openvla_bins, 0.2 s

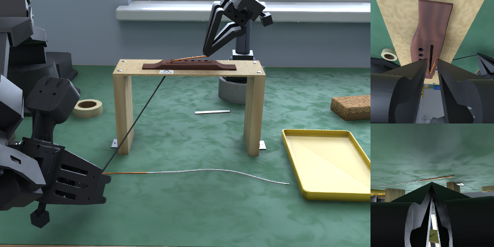R -128 79 608, 37 18 91, -90 -16 40, 0. L 36 -122 701, -57 76 32, 4 42 -91, 11. Camera 1141, 1 -91 -42

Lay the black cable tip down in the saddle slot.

128 128 129 128 128 128 0 131 127 129 131 126 128 54
